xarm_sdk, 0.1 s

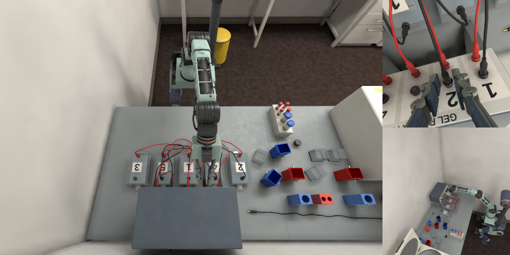R 779 53 209, 58 0 -82, 0 100 0, 24. Base. Camera 887 5 889, -44 0 -90, 0 100 0
arm.set_servo_cartesian([778.6, 52.9, 209.0, 180.0, 35.2, 179.9])
arm.set_gripper_position(148)
base.move(0.0, 0.0, 0.0)

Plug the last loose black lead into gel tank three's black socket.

arm.set_servo_cartesian([768.5, 53.1, 227.0, 180.0, 35.1, 179.9])
